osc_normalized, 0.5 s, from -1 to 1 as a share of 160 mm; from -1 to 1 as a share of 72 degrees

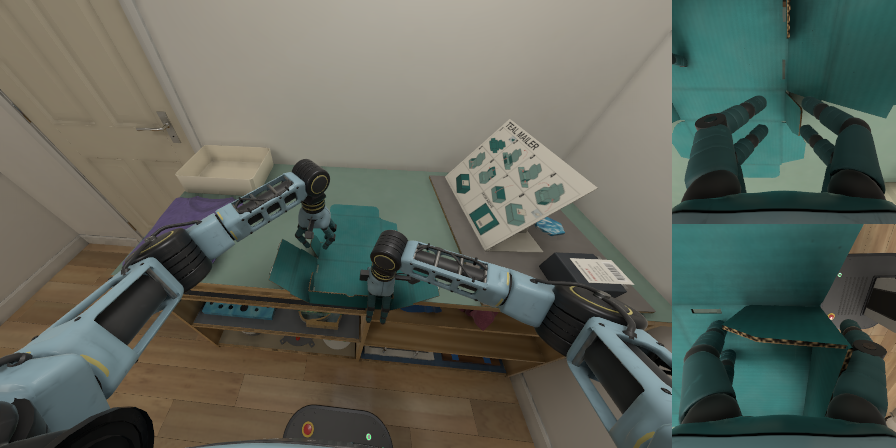R 430 -77 12, 3 1 -100, -100 0 -3, 112, tips 19 -66 131, 19 66 131, -19 66 131, -19 -66 131. L 545 103 99, 0 -1 -100, 0 100 -1, 36, tips 18 26 131, 19 -26 131, -19 -26 131, -19 27 131. Base. Camera 129 8 616, 68 6 -73, 9 -100 0

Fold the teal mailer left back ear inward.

[0.000, 0.000, 0.000, 0.000, 0.000, 0.000, -0.82, 0.000, 0.000, 0.000, 0.000, 0.000, 0.000, 0.000, 0.000, 0.000, 0.000, 0.008, 0.008, 0.094, 0.041, -0.225, 0.000, 0.000, 0.000, 0.35, 0.000, 0.000, 0.000, 0.000, 0.000, 0.000, 0.000, 0.000, 0.000, 0.000, 0.000, 0.000, 0.000, 0.000, 0.000]
